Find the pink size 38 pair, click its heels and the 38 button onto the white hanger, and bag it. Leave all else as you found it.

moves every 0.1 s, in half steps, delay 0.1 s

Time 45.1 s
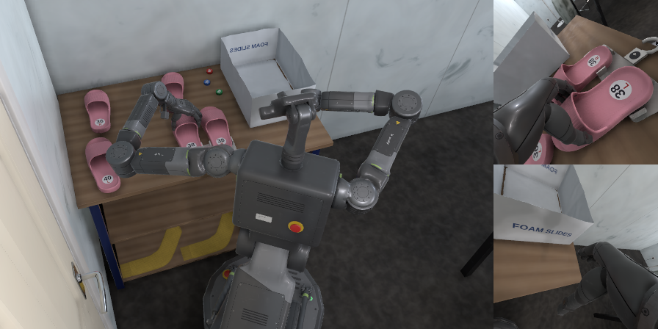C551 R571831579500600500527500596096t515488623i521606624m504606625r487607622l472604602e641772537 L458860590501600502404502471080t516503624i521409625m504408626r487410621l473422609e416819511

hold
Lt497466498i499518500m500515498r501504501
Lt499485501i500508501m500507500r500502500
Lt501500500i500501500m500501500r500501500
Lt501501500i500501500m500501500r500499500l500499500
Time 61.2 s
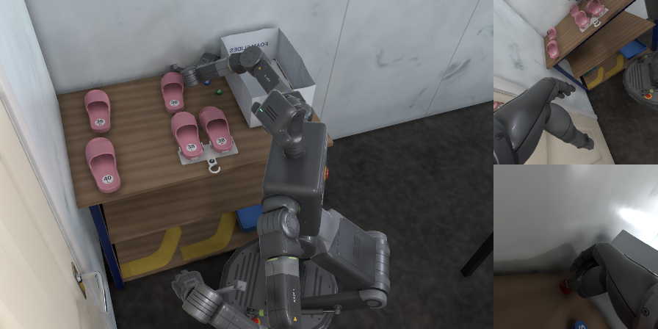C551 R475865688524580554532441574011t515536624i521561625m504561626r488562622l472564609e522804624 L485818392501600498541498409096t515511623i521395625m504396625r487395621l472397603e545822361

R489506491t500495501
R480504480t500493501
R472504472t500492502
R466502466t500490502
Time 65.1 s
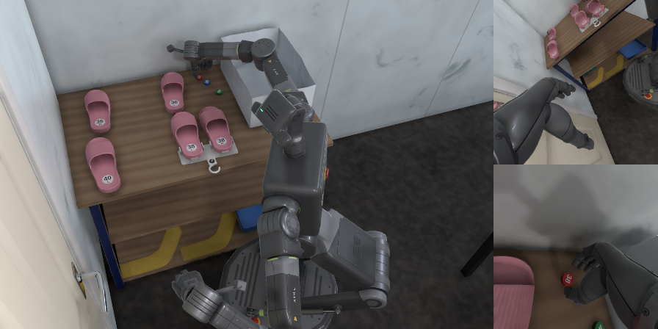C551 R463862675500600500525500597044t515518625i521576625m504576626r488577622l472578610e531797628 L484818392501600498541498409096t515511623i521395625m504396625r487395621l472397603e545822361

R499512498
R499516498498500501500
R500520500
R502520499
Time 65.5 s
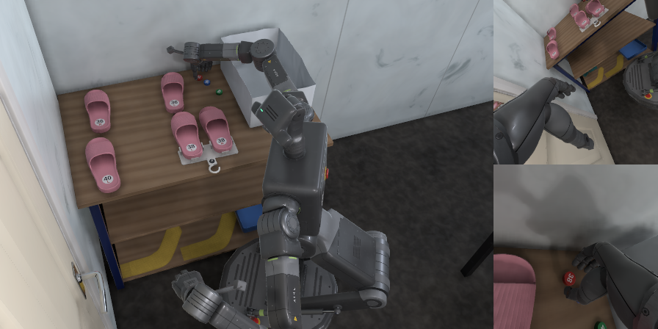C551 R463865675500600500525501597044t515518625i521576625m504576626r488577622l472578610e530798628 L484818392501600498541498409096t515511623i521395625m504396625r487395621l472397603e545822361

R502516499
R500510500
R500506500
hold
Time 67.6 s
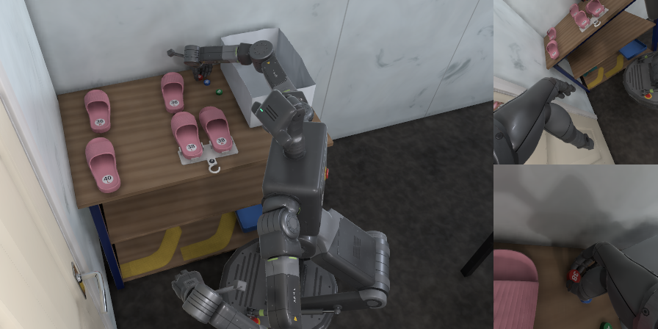C551 R463867675500600499525501597022t516530624i521566625m504568626r488560622l472563610e531799628 L484818392501600498541498409096t515511623i521395625m504396625r487395621l472397603e545822361

R507446465500502500500
R511442441500504500500
R515444419500504500500t501519494i499489497m500491497
R519446404500504500500t501522492i499488496
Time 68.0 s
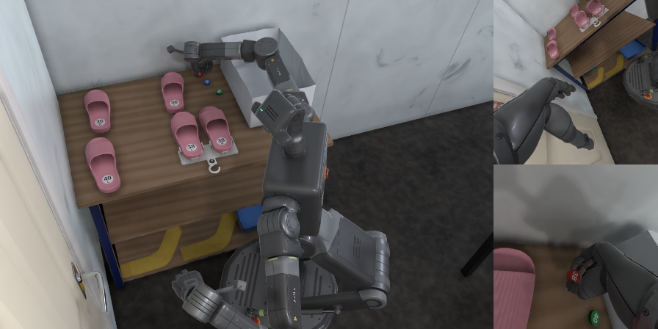C551 R465856665500600500527500596022t516530624i522566625m504568626r488560622l472563610e536795629 L484818392501600498541498409096t515511623i521395625m504396625r487395621l472397603e545822361

R520448397500504500500t501524491i499486496m500490496
R519452395500506500500t502525490i499486495m501489496e515480502
R519458393499506498500
R520468391498506499500
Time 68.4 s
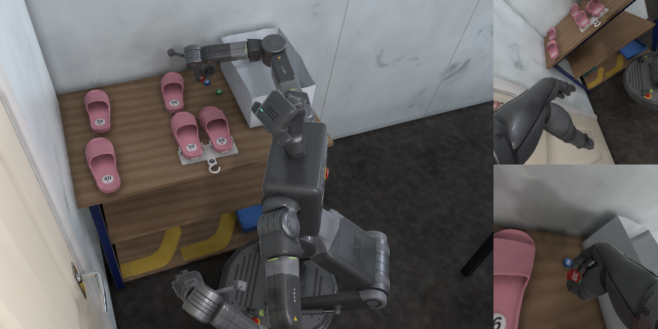C551 R468847647499600501529500596021t516531624i522566625m503568626r488560622l472563610e539792630 L485818392501600498541498409096t515511623i521395625m504396625r487395621l472397603e545822361

R522478388498504499500
R521490387498504499500
R521498385499506498500e468480490
R520502383499506498500e460460482 Le502500499
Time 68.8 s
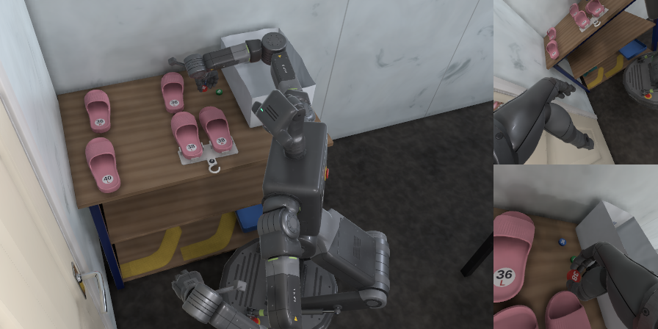C551 R472844625499600500532500595021t516531624i521565625m504568626r488560622l472563610e536790629 L485818392501600498541498409096t515511623i521395625m504396625r487395621l472397603e545822361

R522500382498506499500e453450473
R522502384498506499500e447446467
R522500384498506499500t501524491e442452462
R522504384498506499500e436450453
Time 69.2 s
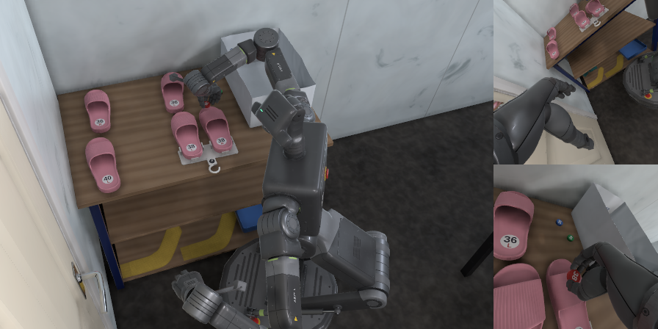C551 R476844602499600501536500593021t516531624i521565625m504568626r488560622l472563610e527780623 L484818392501600498541498409096t515511623i521395625m504396625r487395621l472397603e545822361

R522510384498506499500e430462448
R522518388499506498500e425472444
R521526387499506498500e420486441
R522532388498506499500e418498433
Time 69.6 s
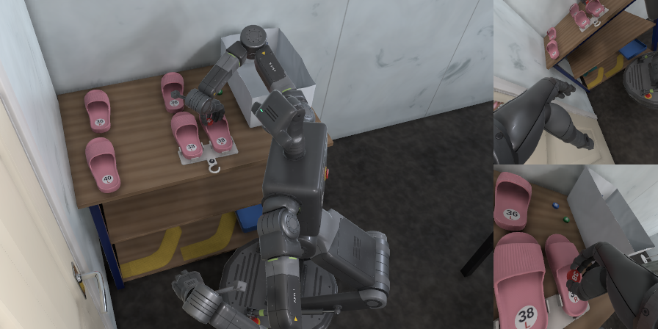C551 R481847577499600501540499592021t516531624i521565625m504568626r488560622l472563610e512774612 L484818392501600498541498409096t515511623i521395625m504396625r487395621l472397603e545822361

R521536393e422506432
R518544406498504499500e426516433
R515548424498504499500e438520440 Le498500501
R510548454
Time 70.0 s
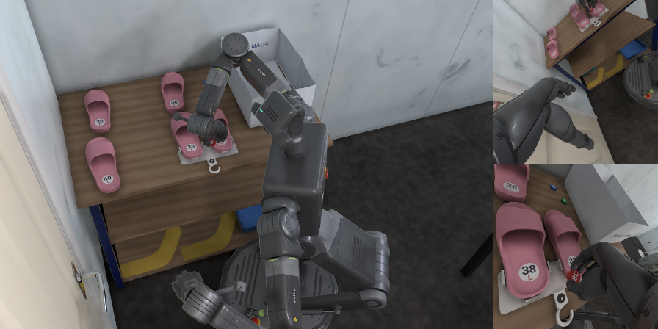C551 R484854560500600501542499591021t516531624i521565625m504568626r488560622l472563610e498776599 L484818392501600498541498409096t515511623i521395625m504396625r487395621l472397603e545821361

R506544476
R502524493t500521493i499487497
Rt499516495i499490497m501490496
hold
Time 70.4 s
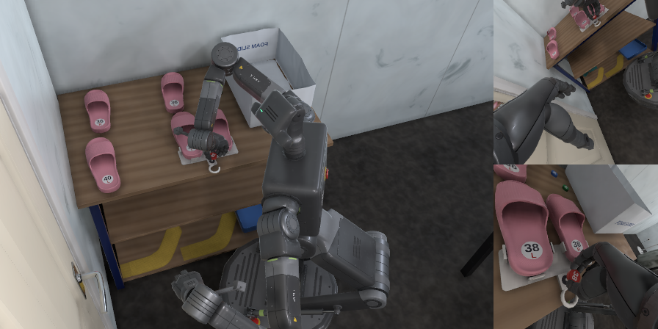C551 R485861555500600500543500590021t515530624i521565625m504568626r488560622l472563610e494779596 L484818392501600498541498409096t515511623i521395625m504396625r487395621l472397603e545822361

Rt500516495
Rt501517495i499491498
R498500501
R498504501
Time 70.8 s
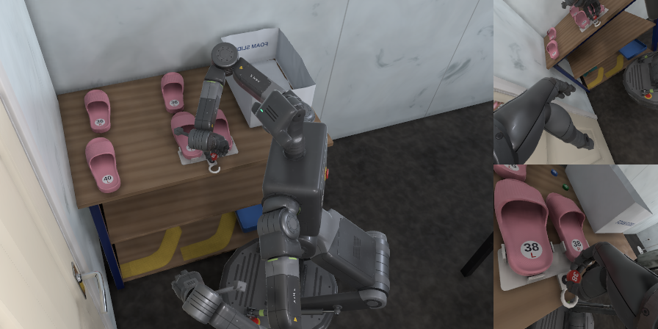C551 R485861555500600500543500590022t514529624i521565625m504567625r488560622l472563610e494779596 L484818392501600498541498409096t515511623i521395625m504396625r487395621l472397603e545822361

R496508501
R496512501
R496514501
R498516501
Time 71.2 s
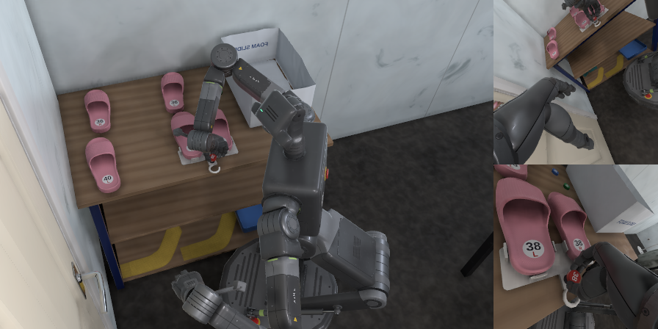C551 R484863555500600500543500590022t514529624i521565625m504567625r488560622l472563610e494781596 L484818392501600498541498409096t515511623i521395625m504396625r487395621l472397603e545822361

R498514501
R500510500
R501506502
hold
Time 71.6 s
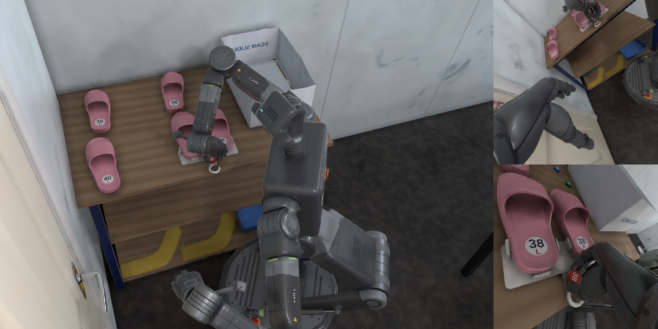C551 R484865555500600500543500590022t514529624i521565625m504567625r488560622l472563610e493783595 L484818392501600498541498409096t515511623i521395625m504396625r487395621l472397603e545822361

Rt502518495m500491497
hold
hold
hold
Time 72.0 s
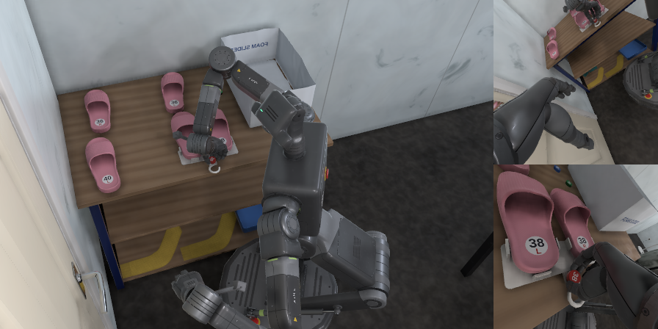C551 R484866555500600500543500590022t515529624i521565625m504567625r488560622l472563610e493783596 L484818392501600498541498409096t515511623i521395625m504396625r487395621l472397603e545822361

hold
hold
R501500504
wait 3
Rt500509498i500495499m500496499
Rt500501500i500499500m500499500
Rt500499500i500501500m500501500r500501500l500501500
